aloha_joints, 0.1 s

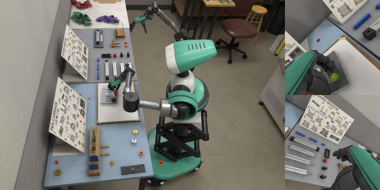R joints 112 93 -57 105 -86 97 -168, 403 -459 329, 0 1 -100, 100 0 0, 96, tips 15 -12 123, 21 106 124, 4 106 125, -13 107 122, -28 104 102. L joints 100 4 -99 89 50 -85 98, 525 -106 27, 3 0 -100, -99 -14 -3, 16, tips 15 -31 124, 24 -62 125, 6 -62 125, -10 -43 56, -22 -42 51. Torso joints 197. Base. Camera 241 1089 1286, 4 -68 -73, -99 -12 6
[1.738, 0.078, -1.723, 1.558, 0.877, -1.481, 1.712, 0.17, 0.015, -0.031, 0.124, 0.024, -0.062, 0.125, 0.006, -0.062, 0.125, -0.010, -0.043, 0.056, -0.022, -0.042, 0.051, 1.958, 1.632, -0.998, 1.830, -1.505, 1.695, -2.928, 1.00, 0.015, -0.012, 0.123, 0.021, 0.106, 0.124, 0.004, 0.106, 0.125, -0.013, 0.107, 0.122, -0.028, 0.104, 0.102, 0.197, 0.000, 0.000, 0.000]

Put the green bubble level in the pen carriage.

[1.737, 0.079, -1.724, 1.558, 0.876, -1.480, 1.711, 0.02, 0.015, -0.035, 0.123, 0.023, -0.059, 0.124, 0.006, -0.061, 0.124, -0.010, -0.043, 0.056, -0.021, -0.041, 0.052, 1.958, 1.631, -0.998, 1.830, -1.505, 1.695, -2.927, 1.00, 0.015, -0.012, 0.123, 0.021, 0.106, 0.124, 0.004, 0.106, 0.125, -0.013, 0.107, 0.122, -0.028, 0.104, 0.102, 0.197, 0.000, 0.000, 0.000]
